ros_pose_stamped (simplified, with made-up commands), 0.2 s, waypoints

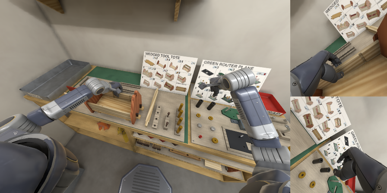R 559 -322 212, 8 -34 -94, 100 4 7, 11, tips 15 29 124, 15 66 125, 7 43 74, -10 40 66, -21 39 59. L 555 271 107, 12 -1 -99, -98 14 -12, 16, tips 15 -31 125, 24 -62 125, 6 -62 125, -10 -43 57, -22 -41 51. Base. Head 9 49. Camera 111 12 624, 65 10 -75, 15 -99 0
right_pose: {position: {x: 0.5585, y: -0.3225, z: 0.2116}, orientation: {x: 0.686, y: 0.706, z: -0.097, w: 0.150}}
right_gripper: {position: 0.0111}
right_thumb: {thumb_x: 0.0151, thumb_y: 0.0285, thumb_z: 0.1241}
right_index: {index_x: 0.0148, index_y: 0.0658, index_z: 0.1253}
right_middle: {middle_x: 0.0067, middle_y: 0.0434, middle_z: 0.0745}
right_ring: {ring_x: -0.0099, ring_y: 0.0399, ring_z: 0.0658}
right_little: {little_x: -0.0215, little_y: 0.0392, little_z: 0.0594}
left_pose: {position: {x: 0.5550, y: 0.2712, z: 0.1071}, orientation: {x: -0.655, y: 0.753, z: -0.044, w: 0.041}}
left_gripper: {position: 0.0165}
left_thumb: {thumb_x: 0.0149, thumb_y: -0.0307, thumb_z: 0.1246}
left_index: {index_x: 0.0239, index_y: -0.0622, index_z: 0.1254}
left_middle: {middle_x: 0.0064, middle_y: -0.0621, middle_z: 0.1249}
left_ring: {ring_x: -0.0099, ring_y: -0.0426, ring_z: 0.0568}
left_little: {little_x: -0.0217, little_y: -0.0412, little_z: 0.0514}
base: {forward: 0.0000, left: 0.0000, turn_left: 0.000}
head: {pan: 0.151, tilt: 0.850}

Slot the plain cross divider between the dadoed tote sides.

right_pose: {position: {x: 0.5582, y: -0.3225, z: 0.2118}, orientation: {x: 0.686, y: 0.706, z: -0.097, w: 0.151}}
right_gripper: {position: 0.0112}
right_thumb: {thumb_x: 0.0148, thumb_y: 0.0285, thumb_z: 0.1239}
right_index: {index_x: 0.0143, index_y: 0.0659, index_z: 0.1251}
right_middle: {middle_x: 0.0066, middle_y: 0.0430, middle_z: 0.0741}
right_little: {little_x: -0.0213, little_y: 0.0392, little_z: 0.0591}
left_pose: {position: {x: 0.5548, y: 0.2711, z: 0.1075}, orientation: {x: -0.655, y: 0.753, z: -0.044, w: 0.041}}
left_gripper: {position: 0.0248}
left_thumb: {thumb_x: 0.0149, thumb_y: -0.0258, thumb_z: 0.1238}
left_index: {index_x: 0.0239, index_y: -0.0667, index_z: 0.1254}
left_middle: {middle_x: 0.0063, middle_y: -0.0658, middle_z: 0.1249}
left_ring: {ring_x: -0.0099, ring_y: -0.0406, ring_z: 0.0638}
left_little: {little_x: -0.0209, little_y: -0.0397, little_z: 0.0561}
